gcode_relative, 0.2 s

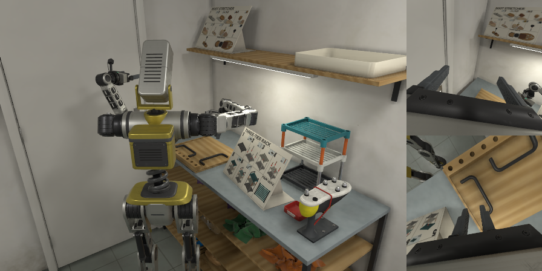R 524 -264 180, -3 26 -97, 95 30 5, 26. L 491 220 575, 90 -43 -7, -43 -90 -7, 110. Base. Camera -1224 -275 914, 92 5 -38, 4 -100 -3

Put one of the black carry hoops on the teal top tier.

T1 G91 G1 X14.2 Y20.5 Z-29.8 A-0.7 B1.3 C8.4 S25.6
